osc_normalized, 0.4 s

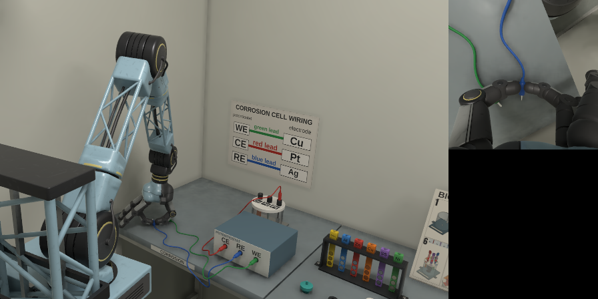R 603 176 807, -8 10 -99, -67 74 13, 4, tips 0 -17 158, 30 120 161, 0 11 160, -30 119 161. Base. Camera -601 -666 1597, 86 40 -31, 44 -90 5

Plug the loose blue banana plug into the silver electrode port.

[0.021, -0.044, 0.131, -0.016, 0.003, 0.000, 1.00, 0.000, 0.014, -0.007, 0.000, -0.020, 0.016, 0.000, -0.023, -0.012, 0.000, -0.027, 0.020, 0.000, 0.000, 0.000]
